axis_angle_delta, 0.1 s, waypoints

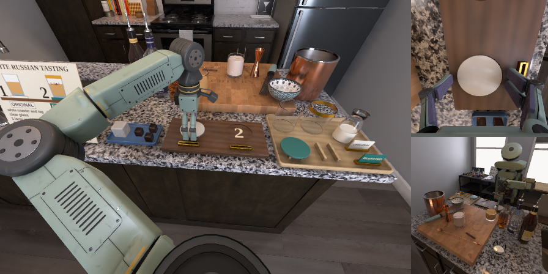R 679 94 32, 0 0 -100, -100 0 0, 104. Base. Head 5 45. Camera 237 7 427, 71 6 -71, 9 -100 0

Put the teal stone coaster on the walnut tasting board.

position: 0.0 0.0 1.5; rotation: -0.46 -0.33 -0.82 0.9
base: 0.0 0.0 0.0
head: 0.6 -0.6
